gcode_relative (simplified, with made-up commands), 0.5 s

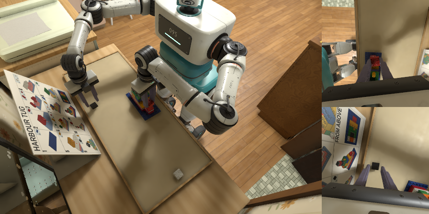R 558 -115 53, 0 0 -100, -100 -3 0, 42. L 370 111 136, 0 1 -100, 99 11 0, 31. Base. Camera 638 489 816, -36 -40 -84, -77 64 2

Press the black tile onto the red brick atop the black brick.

T2 G91 G1 X-16.9 Y-99.2 Z12.3 A0.2 B0.4 C-9.2 S1.5
